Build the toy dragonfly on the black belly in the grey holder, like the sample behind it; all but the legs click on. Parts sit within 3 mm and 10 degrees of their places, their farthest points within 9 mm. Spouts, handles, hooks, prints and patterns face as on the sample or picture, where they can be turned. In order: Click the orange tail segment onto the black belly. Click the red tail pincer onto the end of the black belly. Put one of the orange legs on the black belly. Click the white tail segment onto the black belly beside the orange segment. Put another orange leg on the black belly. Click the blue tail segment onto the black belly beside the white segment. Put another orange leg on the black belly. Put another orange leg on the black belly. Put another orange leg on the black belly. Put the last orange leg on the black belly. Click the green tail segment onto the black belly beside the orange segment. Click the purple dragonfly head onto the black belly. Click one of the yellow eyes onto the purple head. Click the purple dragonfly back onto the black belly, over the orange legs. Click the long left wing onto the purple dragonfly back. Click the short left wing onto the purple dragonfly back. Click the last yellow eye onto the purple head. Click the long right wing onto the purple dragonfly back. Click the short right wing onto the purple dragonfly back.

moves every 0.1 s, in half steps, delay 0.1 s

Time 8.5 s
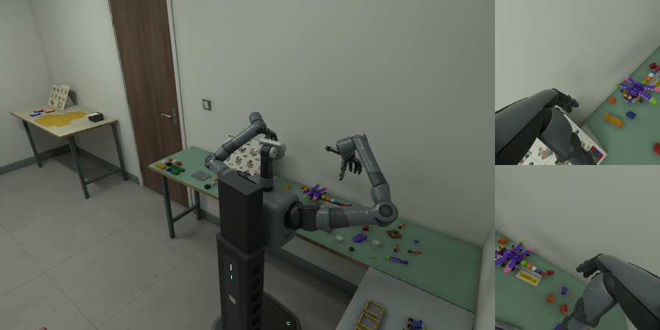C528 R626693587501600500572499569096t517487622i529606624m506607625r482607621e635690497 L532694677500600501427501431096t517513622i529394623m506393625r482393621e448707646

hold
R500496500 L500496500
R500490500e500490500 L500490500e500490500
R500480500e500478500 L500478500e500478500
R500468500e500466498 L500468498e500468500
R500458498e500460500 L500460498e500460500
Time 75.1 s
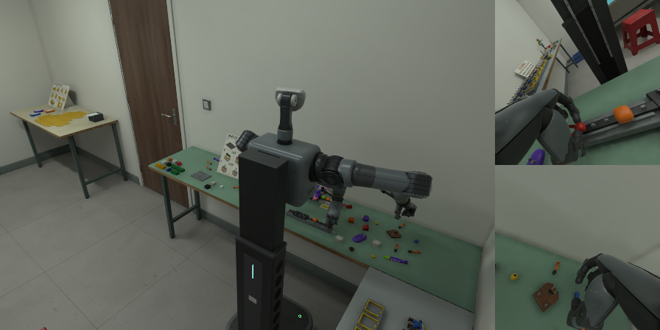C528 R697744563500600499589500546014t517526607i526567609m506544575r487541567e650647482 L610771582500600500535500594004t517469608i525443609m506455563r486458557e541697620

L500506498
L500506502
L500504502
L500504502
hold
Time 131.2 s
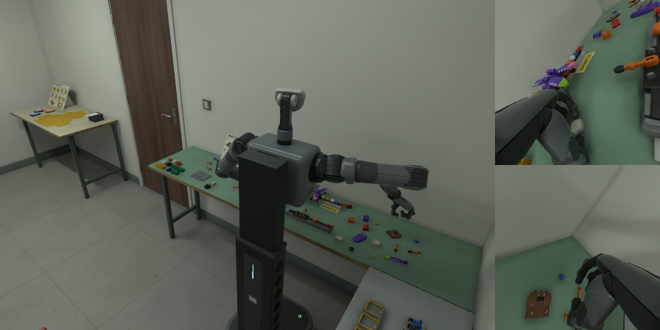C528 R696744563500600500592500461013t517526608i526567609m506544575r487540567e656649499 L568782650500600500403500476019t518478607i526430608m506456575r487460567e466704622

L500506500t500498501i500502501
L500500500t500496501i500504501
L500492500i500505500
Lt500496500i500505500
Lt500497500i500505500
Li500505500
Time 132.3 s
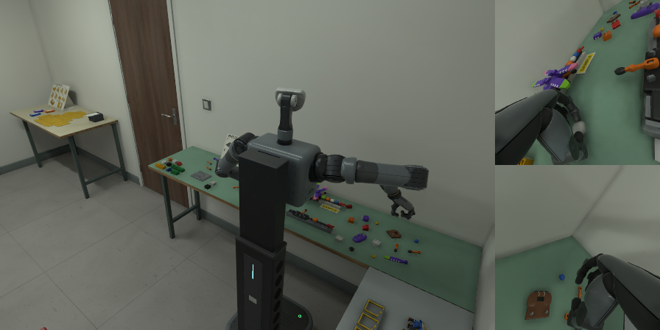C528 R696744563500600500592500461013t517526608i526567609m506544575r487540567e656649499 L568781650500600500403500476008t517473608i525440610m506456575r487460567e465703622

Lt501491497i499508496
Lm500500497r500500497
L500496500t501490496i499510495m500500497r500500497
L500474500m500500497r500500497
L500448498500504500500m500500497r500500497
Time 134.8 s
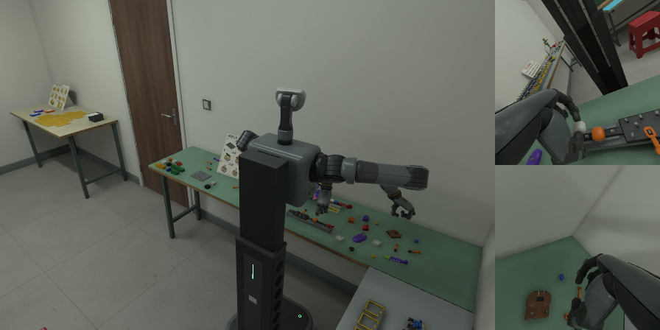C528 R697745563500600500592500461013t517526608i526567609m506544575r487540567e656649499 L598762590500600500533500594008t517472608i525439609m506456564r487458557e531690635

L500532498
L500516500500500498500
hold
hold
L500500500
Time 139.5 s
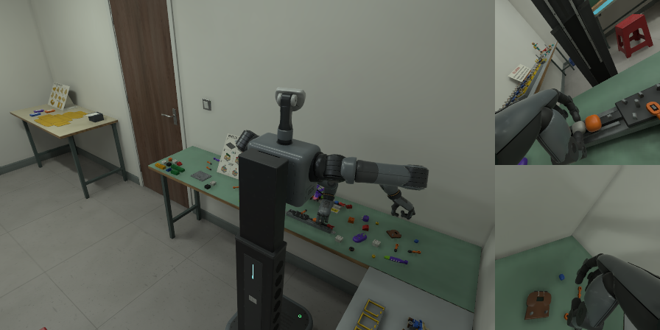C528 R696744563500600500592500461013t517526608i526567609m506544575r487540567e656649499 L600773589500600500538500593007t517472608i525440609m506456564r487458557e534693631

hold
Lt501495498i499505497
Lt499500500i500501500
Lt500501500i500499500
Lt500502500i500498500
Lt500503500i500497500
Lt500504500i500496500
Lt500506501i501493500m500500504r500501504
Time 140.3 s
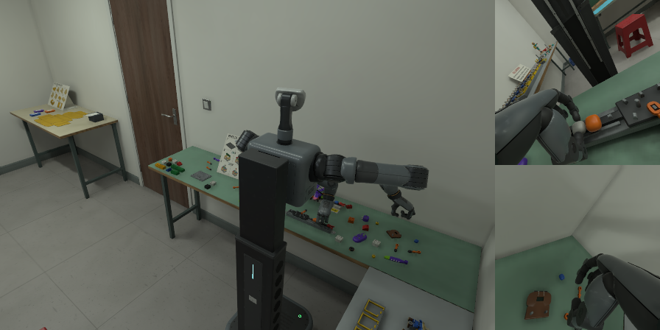C528 R696744563500600500592500461013t517526608i526567609m506544575r487540567e656649499 L600773589500600500538500593010t517474608i525438609m506456564r487458557e534693631

R498500502 L498500502t500505500m500500506r500501505
Lt500501500m500501507r500501505
Lt500498499i500499500m500500506r500501506
Lm500500505
L500498500t500498500
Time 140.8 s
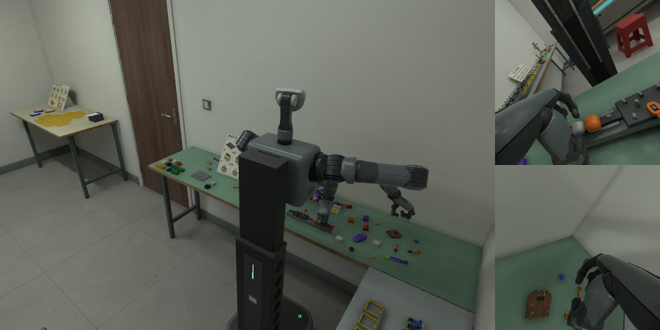C528 R696744563500600500592500461013t517526608i526567609m506544575r487540567e656649499 L599773589500600500538500593018t517478608i526431609m506457571r487459563e534693631

L500494500r500500502
L500490500
L500488500
L498484500
L498488500
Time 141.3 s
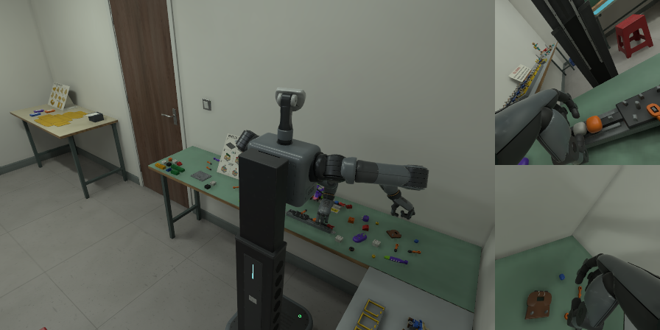C528 R696744563500600500592500461013t517526608i526567609m506544575r487540567e656649499 L599771589500600500538500593016t517476608i526431609m506456574r487460567e534692632

L500494500
hold
hold
R500500498
L500498500t500495500i499505500
L500496500
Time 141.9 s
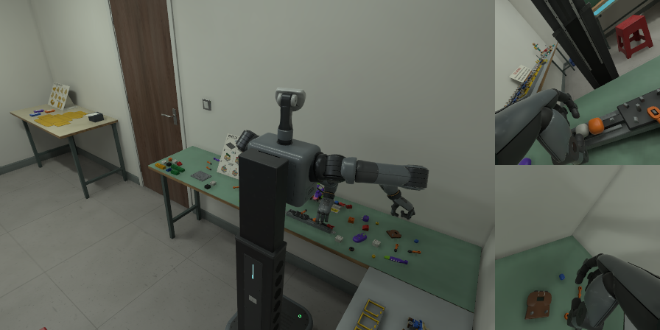C528 R696745563500600500592500461013t517526608i526567609m506544575r487540567e656649499 L599770589500600500538500593016t517476608i526431609m506456574r487460567e534692632

L500494500i499505500
L500496502i499505500
Lt500499500i499505500
Lt500499500i499505500
L500500502t500497500i499505500
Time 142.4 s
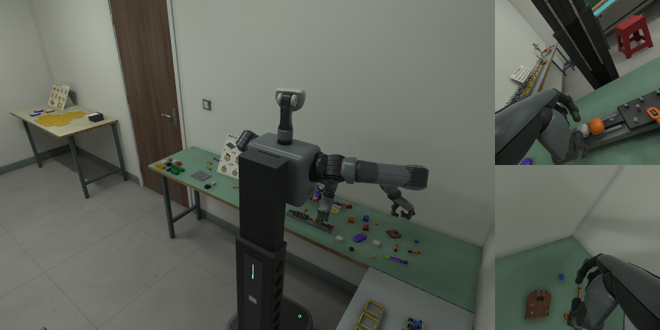C528 R696745563500600500592500461013t517526608i526567609m506544575r487540567e656649499 L600769590500600500538500593006t517471608i525440609m506456574r487460567e534691632

Lt500497500i499505500
Lt500496500i499505500
Lt500496500i499505500
L500504500t500496500i500505500
L500510500t500496500
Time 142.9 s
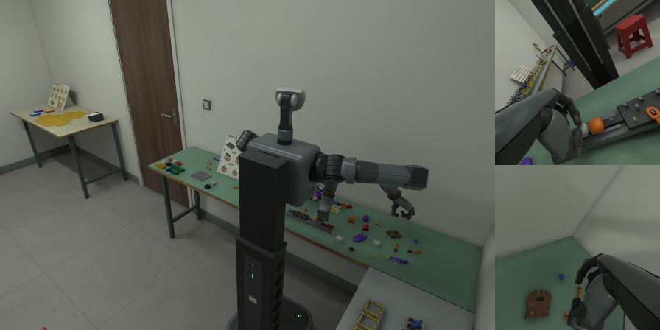C528 R696745563500600500592500461013t517526608i526567609m506544575r487540567e656649499 L600769590500600500538500593000t517466608i524447609m506456574r487460567e534691632

L500514498t500495499
L500514498t500495499
L498516500t500496500
L498522500
L498528500t500497501
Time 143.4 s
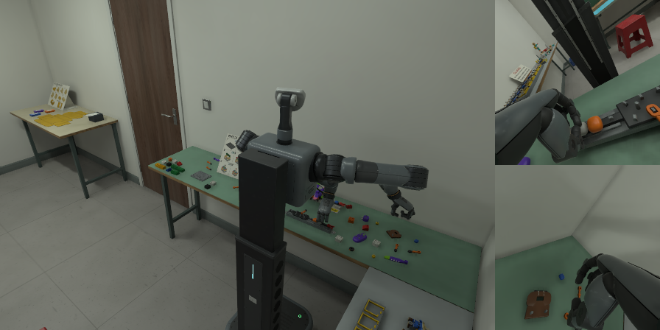C528 R696744563500600500592500461013t517526608i526567609m506544575r487540567e656649499 L600771590500600500537500593000t517461607i524450608m506456574r487460567e534692631

L498532500
L498534500t500498501
hold
Lt500499502
R506502502 L498532500
Lt500502502i500498502
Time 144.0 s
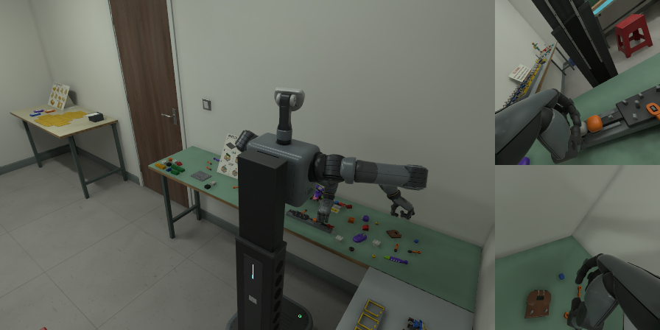C528 R696744563500600500592500461013t517526608i526567609m506544575r487540567e656649499 L600772590501600500538500593000t517462605i524450606m506456574r487460567e535692631

R498500490500508500500t500501500i500499500 L498516500t500503502i500497502
R484502470500522500500 L498490500t500507503i501491503
R469504448500538500500 L496450502t500511503i501485503e490480526
R455504431498552500500 L492406506500500500500t500511502i501485501e487462540
R451526427498552500500 L478384516500498500500i501490500e471456550
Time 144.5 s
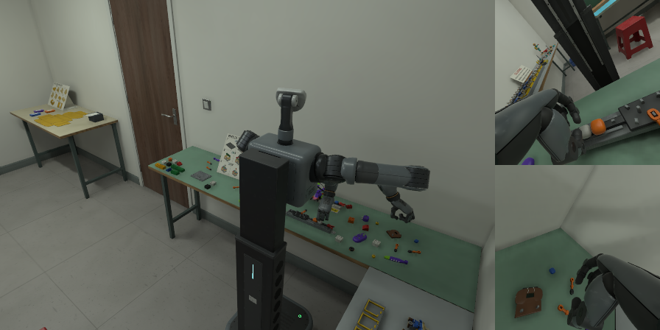C528 R692745555500600501583500444012t517526608i526566609m506544575r487540567e656648497 L600765590500600500538500593005t517470608i525440609m506456574r487460567e533691633

R457566435498546500500 L462380530500494500500t500503500e453456557
R469596452498534502500 L443398553500490502500e429460559
R484600476500520500500 L425428575500486502500e403462557
R492586490500508500500 L407462587498484502500
R496566498 L399486593498484502500
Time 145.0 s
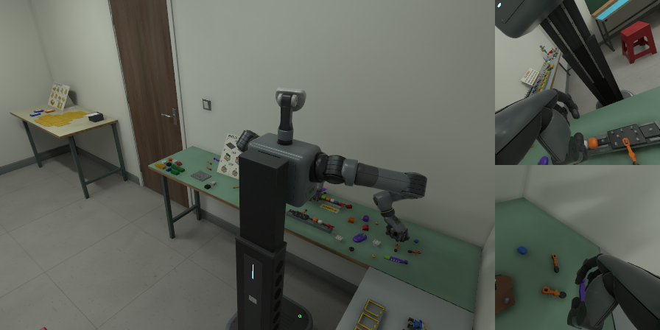C528 R683765542500600500561500420012t517526608i526566609m506544575r487540567e656656498 L586739602501600500530499596013t517474608i526433609m506456574r487460567e517680648

R498544498 L395498593498482502500
R498524498 L395502593498482502500
R500510498 L397502593498482502500
L399502595500482502500e394450491
L399504593500482502500e406446485
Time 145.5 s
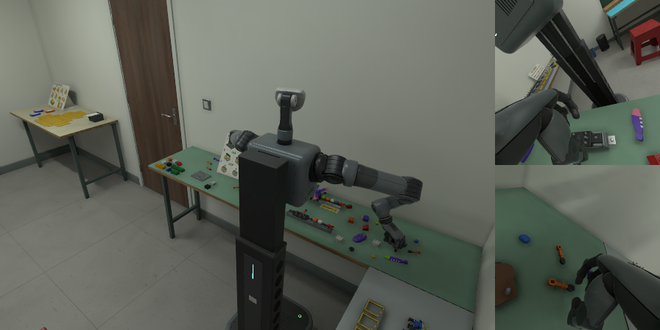C528 R683773542500600500561500420012t517526608i526566609m506544575r487540567e655664501 L555738630501600500512500599013t517474608i526433609m506456574r487460567e478668652

L399502593500482502500e418444481
L399502593498482502500
L399502593498482500500
L397504593500482500500
L399502593500482502500
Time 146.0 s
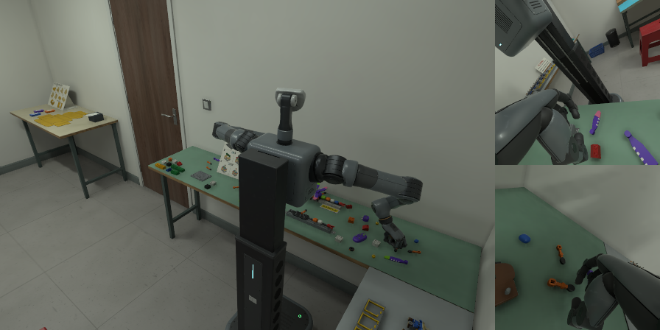C528 R683773542500600500561500420012t517526608i526566609m506544575r487540567e655664501 L530738653501600499497501600013t517474608i526433609m506456574r487460567e462657647

L399502593500484502500
L399502593500484500500
L399504593500482500500e492486494
L401504593500482502500
L409506587500484502500
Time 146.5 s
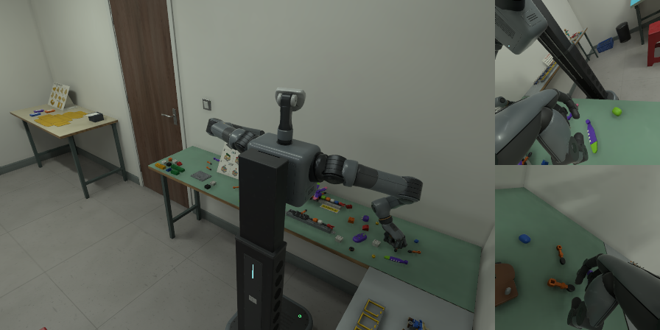C528 R683773542500600500561500420012t517526608i526566609m506544575r487540567e655663501 L502738678501600500480500598013t517474608i526433609m506456574r487460567e454651643

L419514577500486502500
L437522559500488500500
L460532536
L484530518502498502500
L496516506
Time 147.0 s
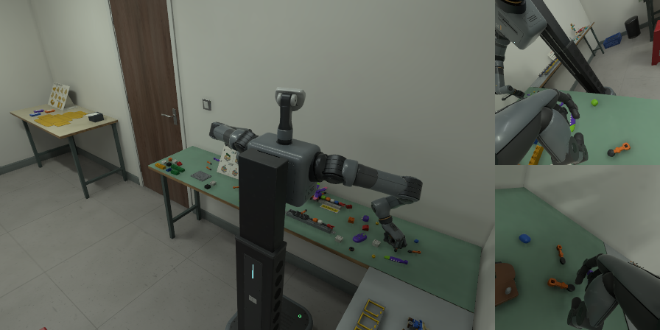C528 R683773542500600500561500420012t517526608i526566609m506544575r487540567e655663501 L484744694501600499470501596013t517474608i526433609m506456574r487460567e459658645

hold
hold
hold
R512508498500502500500
R522516496
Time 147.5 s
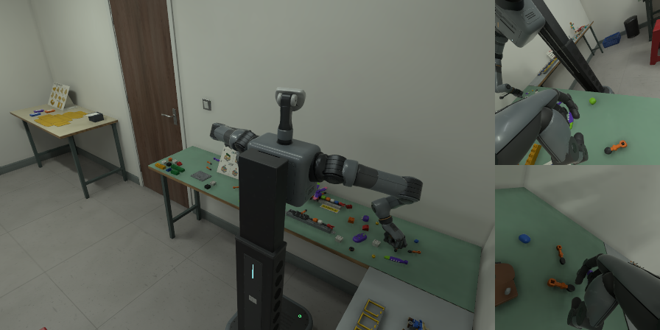C528 R683773542500600500560500420012t517526608i526566609m506544575r487540567e655663501 L484744694500600500470500596013t517474608i526433609m506456574r487460567e459658645

R524520498500502500500 L500500500
R520520498
R510518498
R502516498
R500514500
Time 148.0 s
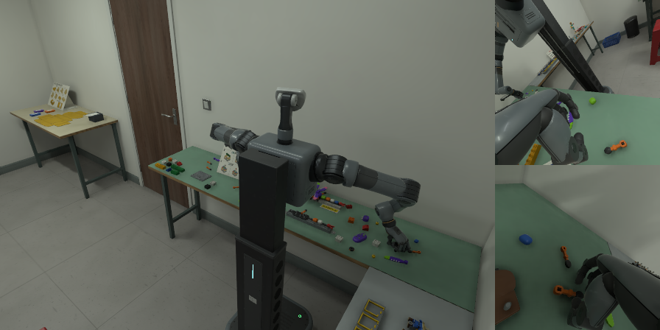C528 R688779541500600500559500420012t517526608i526566609m506544575r487540567e655667504 L484744694500600500470500596013t517474608i526433609m506456574r487460567e459658645

R500512500
R500512500
R500510498
hold
R500508498500500500500t501500501
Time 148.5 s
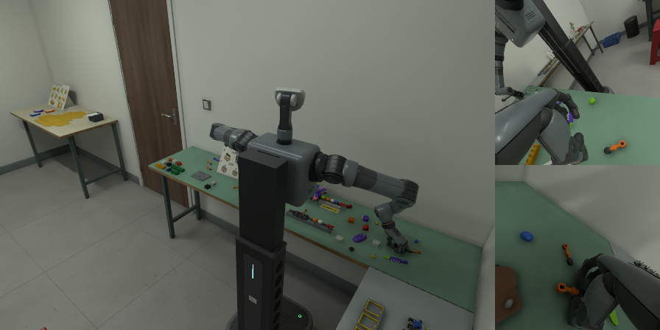C528 R688781542500600500559500420012t517526607i526566608m506544575r487540567e655669505 L484744694500600500470500596013t517474608i526433609m506456574r487460567e459658645

L504500500
Ri500500501
Rt501502501i500498501
Rt501504501i500496501
R500506498
R500506498t500504500i500495500
Ri500495500
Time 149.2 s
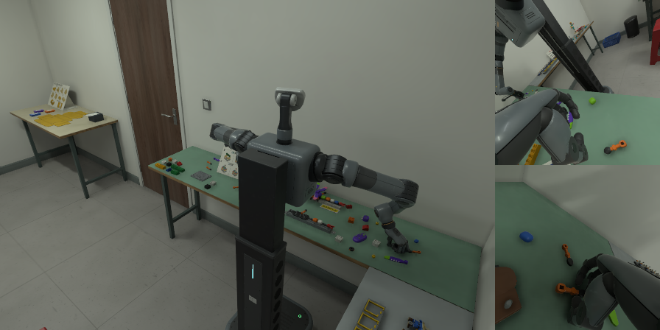C528 R688781541501600500559500419009t518529607i525563609m506544575r487540567e655669504 L484745694500600500470500596013t517474608i526433609m506456574r487460567e459658645

Ri500495500
Rt500497500i500496500
Ri500496501 L500498500
Ri500496501
R498504502i500496501 L500500500
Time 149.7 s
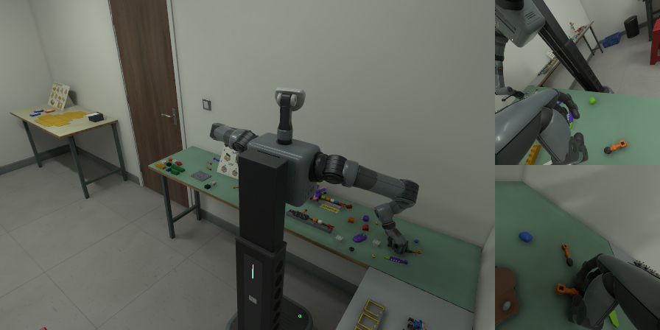C528 R688781541501600500559500419005t517529607i525558608m506544575r487540567e655669504 L484744694500600500470500596013t517474608i526433609m506456574r487460567e459658645

Ri500496501
Ri500495500
Rt500501500i500499499
Rt500505499i500497498m500500498r500500499
Rt501508498i500496497m500500497r500500497
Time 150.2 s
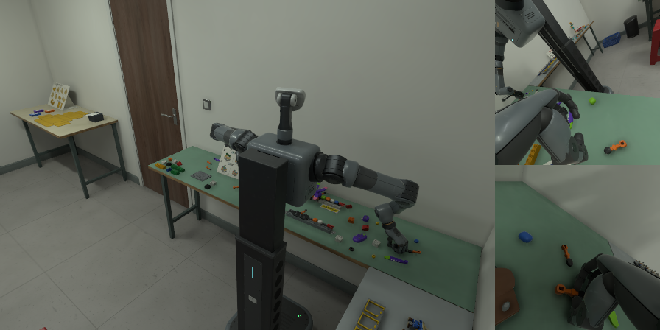C528 R688781541501600500559500419004t517528607i524552608m506544575r487540567e655669504 L484744694500600500471500596013t517474608i526433609m506456574r487460567e459658645

Ri500495497
Rt501506499i500494498m500500497r500500497
Rt501506499m500500497r500500497 L502498500
R500498498m500500497
R500478498t501507498i500493497m500500497r500500497 L502500500
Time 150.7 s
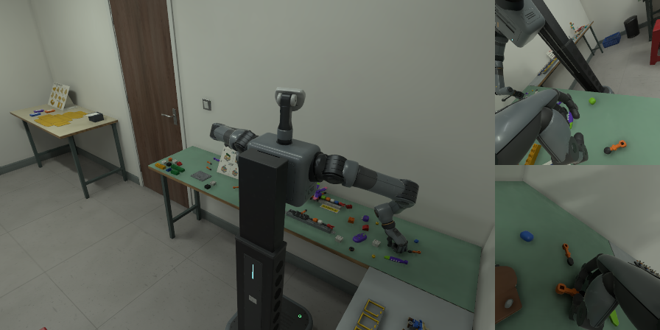C528 R688781541500600500559500419000t517532606i524550608m506544570r487540562e655669504 L484744694500600500470500596013t517474608i526433609m506456574r487460567e459658645

R498450500t501508498m500500497r500500497
R494422508500494500500
R484406518500484500500i499492495m500500497r500501497
R465404542500466500500
R447418565500450500500
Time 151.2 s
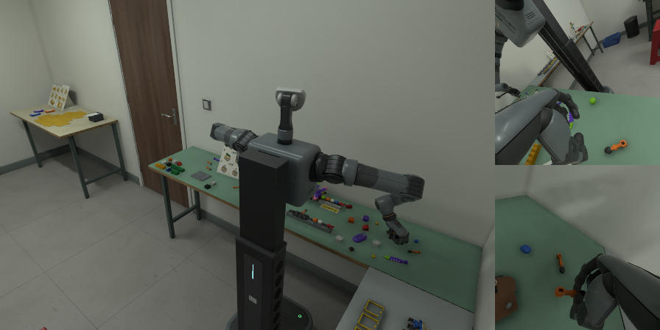C528 R686766543500600500564500423000t517533607i524550609m506544566r487541559e656658499 L484744694500600500470500596013t517474608i526433609m506456574r487460567e459658645

R433446579500436500500m500501498r500501499 L498500500
R423472585498428500500
R419490585498426500500 L500500500
R417498583500426502500
R413502577502426502500
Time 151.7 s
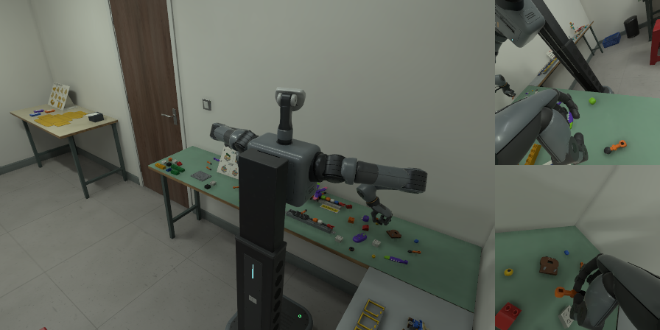C528 R668753563501600499596499471000t516533607i524550609m506545564r487542557e656653500 L484744694500600500470500596013t517474608i526433609m506456574r487460567e459658645

R411502575502426500500
R411500571500426500500 L502500500
R409500567500426502500
R407500565502426502500e502508536
R405500563502428502500e505504542
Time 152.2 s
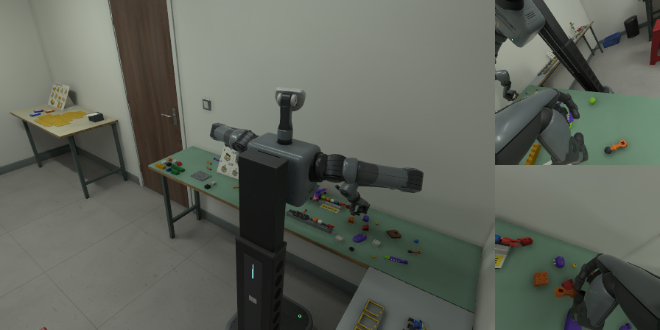C528 R645753583501600499592500539000t516533607i524550609m506545564r487542557e658657508 L484744694500600500470500596013t517474608i526433609m506456574r487460567e459658645

R405500561500428500500e503508546
R401500559500426500500 L498500500
R399500555500426502500
R399502551500426502500
R399504547502428502500
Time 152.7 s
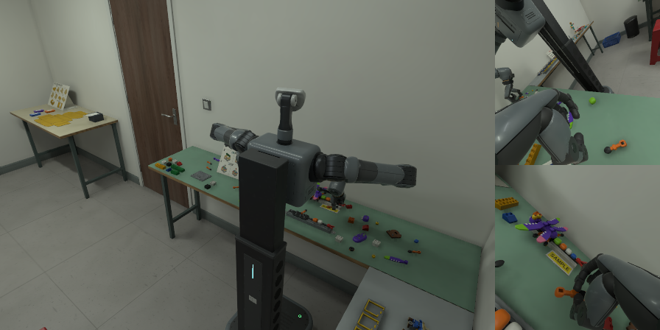C528 R616753601501600499540500592000t516533607i524550609m506545564r487542557e658659524 L484744694500600500470500596013t517474608i526433609m506456574r487460567e459658645

R401510543500430502500
R410520537500438502500
R424532529500448502500
R452540517500468502500
R478542508500486502500
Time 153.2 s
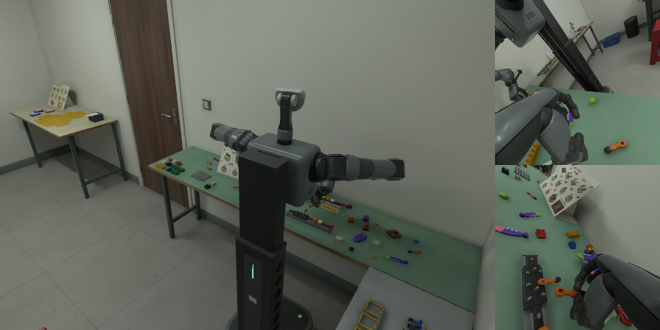C528 R592759611501600500485500599000t516533607i524550609m506545564r487542557e654662541 L484745694500600500470500596013t517474608i526433609m506456574r487460567e459658645

R494532502 L502498498
R500518498
hold
R500500500500500500500
hold
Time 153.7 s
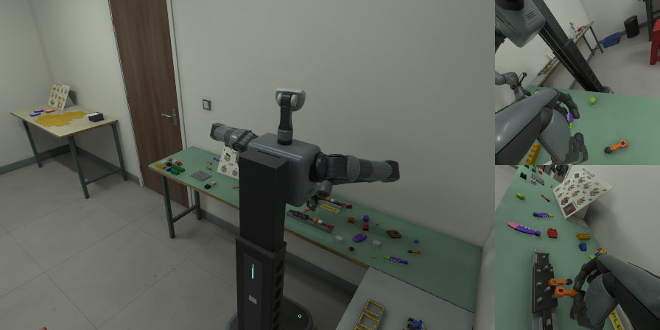C528 R590765612500600500481500598000t516533607i524550609m506545564r487542557e653666542 L484744694500600500470500596013t517474608i526433609m506456574r487460567e459658645

hold
R502506498502508502500
R504510494502516504500
R504512492502518506500
R504510494502516504500
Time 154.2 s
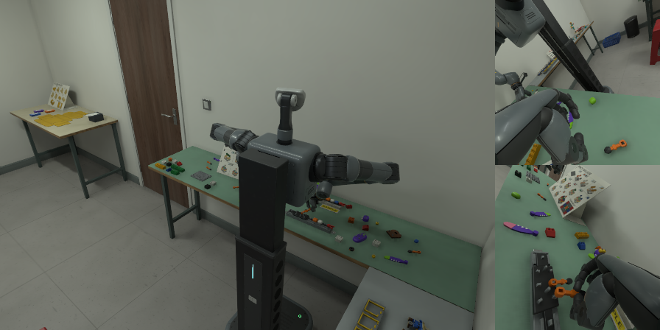C528 R591766611499600500487499599000t516533607i524550609m506545564r487542557e653668540 L484744694500600500470500596013t517474608i526433609m506456574r487460567e459658645

R502512496502510502500 L498500500
R500510500 L498500500
R500510502
R500508504t503507498i499491494r500501500
R500510504
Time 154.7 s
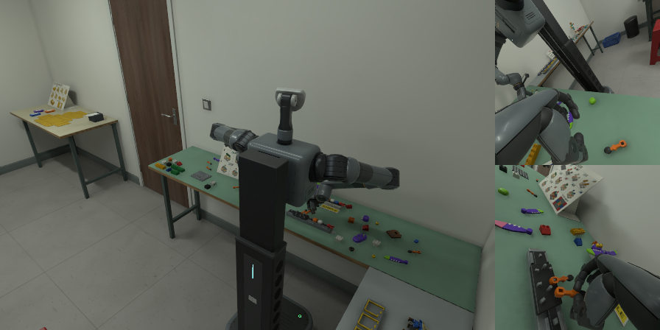C528 R591768611497600502494498600000t516533607i524550609m506545564r487542557e652672537 L484744694500600500471500596013t517474608i526433609m506456574r487460567e459658645

R502508504
R502508502
R502508502
R500506500
R500506498 L502500500
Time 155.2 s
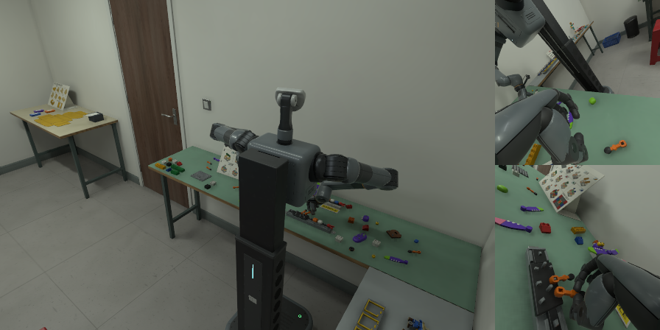C528 R591771612497600502494498600000t517533608i524550609m506545564r486543557e651673538 L484744694500600500470500596013t517474608i526433609m506456574r487460567e459658645

hold
R500502498
hold
hold
hold
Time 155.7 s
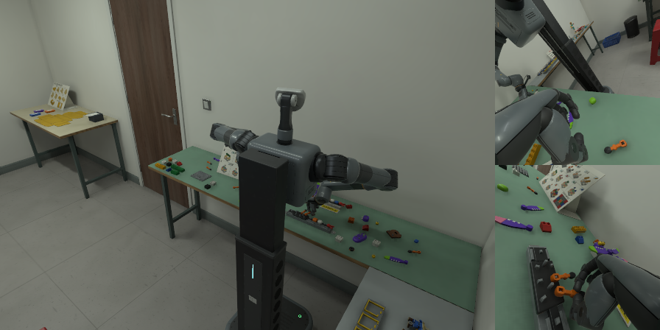C528 R591772611497600502494498600000t517533608i524550609m506545564r486543557e651674538 L484744694500600500470500596013t517474608i526433609m506456574r487460567e459658645

Rt501504499i499496497
Rt500499500i500499500
Ri500501500
Rt500498500i500502500
Rt500498500i500502500
R500500500t500497500i500503500
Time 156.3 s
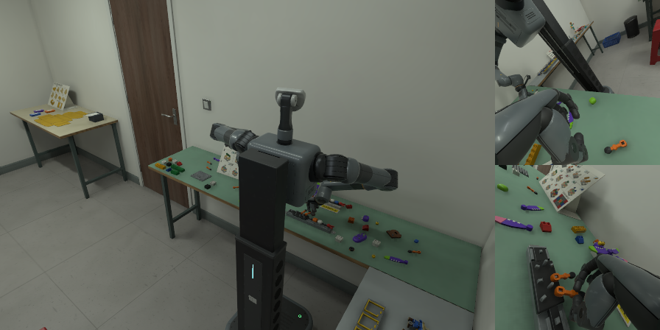C528 R591772611497600502494498600001t517531608i524551609m506545564r486543557e651674538 L484744694500600500470500596013t517474608i526433609m506456574r487460567e459658645

Rt501494501i501510500m500499504r500498504
Rt501497500m500500506r500498506
Rt501500500m500500506r500498507
Rt500503499m500500506r500499505
Rt500504500m500500505r500499504
